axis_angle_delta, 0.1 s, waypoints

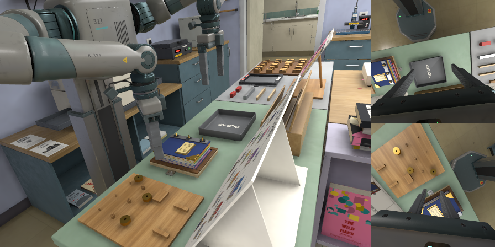R 474 -235 87, 0 1 -100, -79 61 1, 44. L 459 166 191, 0 1 -100, 0 100 1, 121. Camera 891 -651 431, -53 73 -42, 83 54 -11

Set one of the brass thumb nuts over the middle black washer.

right position: 2.2 -9.3 -0.3; rotation: -0.01 -0.01 1.00 34.0
left position: 0.0 0.0 0.0; rotation: -0.06 0.92 -0.38 0.2
